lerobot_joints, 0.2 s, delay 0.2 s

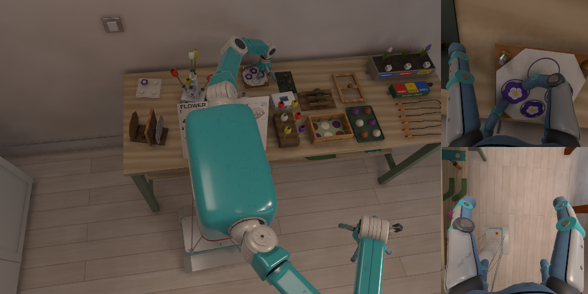R joints 84 85 -66 127 91 -82 -163, 419 -304 355, 34 -1 -94, -66 -71 -23, 126, tips 0 -80 119, 80 0 119, 0 80 119, -80 0 119. L joints 32 75 -62 50 -77 60 -153, 358 695 21, -1 0 -100, -63 -78 1, 34, tips 0 24 111, 91 0 113, 0 -23 111, -91 0 113. Torso joints 586. Base. Camera -134 -389 1390, 12 43 -89, 98 -18 4
{"right_j1.pos": 84.3, "right_j2.pos": 84.7, "right_j3.pos": -65.7, "right_j4.pos": 127.1, "right_j5.pos": 90.5, "right_j6.pos": -82.3, "right_j7.pos": -162.6, "right_grip.pos": 100, "right_thumb_x.pos": 0.0, "right_thumb_y.pos": -79.8, "right_thumb_z.pos": 118.8, "right_index_x.pos": 80.1, "right_index_y.pos": 0.0, "right_index_z.pos": 118.9, "right_middle_x.pos": 0.0, "right_middle_y.pos": 80.2, "right_middle_z.pos": 119.1, "right_ring_x.pos": -80.0, "right_ring_y.pos": 0.0, "right_ring_z.pos": 118.8, "left_j1.pos": 31.9, "left_j2.pos": 75.2, "left_j3.pos": -62.3, "left_j4.pos": 49.9, "left_j5.pos": -76.9, "left_j6.pos": 59.9, "left_j7.pos": -153.0, "left_grip.pos": 27, "left_thumb_x.pos": 0.0, "left_thumb_y.pos": 24.5, "left_thumb_z.pos": 111.1, "left_index_x.pos": 91.3, "left_index_y.pos": 0.0, "left_index_z.pos": 112.9, "left_middle_x.pos": 0.0, "left_middle_y.pos": -22.7, "left_middle_z.pos": 111.0, "left_ring_x.pos": -90.6, "left_ring_y.pos": 0.0, "left_ring_z.pos": 112.9, "t1.pos": 585.9, "forward.pos": 0.0, "left.pos": 0.0, "turn_left.pos": 0.0}

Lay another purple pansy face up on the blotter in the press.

{"right_j1.pos": 84.3, "right_j2.pos": 84.7, "right_j3.pos": -65.7, "right_j4.pos": 127.0, "right_j5.pos": 90.5, "right_j6.pos": -82.3, "right_j7.pos": -162.6, "right_grip.pos": 100, "right_thumb_x.pos": 0.0, "right_thumb_y.pos": -79.3, "right_thumb_z.pos": 119.5, "right_index_x.pos": 80.2, "right_index_y.pos": 0.0, "right_index_z.pos": 118.8, "right_middle_x.pos": 0.0, "right_middle_y.pos": 81.1, "right_middle_z.pos": 118.7, "right_ring_x.pos": -79.8, "right_ring_y.pos": 0.0, "right_ring_z.pos": 119.5, "left_j1.pos": 31.9, "left_j2.pos": 75.2, "left_j3.pos": -62.3, "left_j4.pos": 49.9, "left_j5.pos": -76.9, "left_j6.pos": 59.8, "left_j7.pos": -153.0, "left_grip.pos": 36, "left_thumb_x.pos": 0.0, "left_thumb_y.pos": 30.4, "left_thumb_z.pos": 111.1, "left_index_x.pos": 91.5, "left_index_y.pos": 0.0, "left_index_z.pos": 113.4, "left_middle_x.pos": 0.0, "left_middle_y.pos": -29.4, "left_middle_z.pos": 111.1, "left_ring_x.pos": -90.9, "left_ring_y.pos": 0.0, "left_ring_z.pos": 112.5, "t1.pos": 586.0, "forward.pos": 0.2, "left.pos": 0.0, "turn_left.pos": 0.0}
